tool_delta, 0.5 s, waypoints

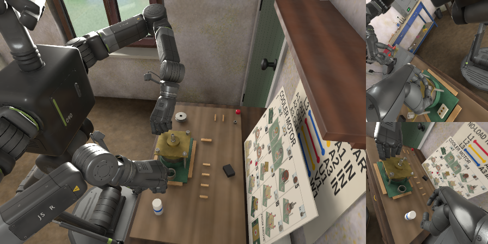R -102 580 334, 0 100 0, 89 0 45, 9, tips 17 30 106, 18 65 108, 6 43 74, -10 40 66, -21 39 59. L -93 639 598, 11 99 -6, 48 -1 87, 3, tips 17 -34 106, 18 -58 108, 7 -45 63, -10 -43 56, -22 -42 51. Base. Camera 744, -2 70 71, 100 3 0

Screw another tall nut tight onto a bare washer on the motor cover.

R499500501500500500501t500500500i501501500m500500500r500500500l500500500 L503497501513500597498t502494497i501509495m500500500r500500500l501501501 B500500500
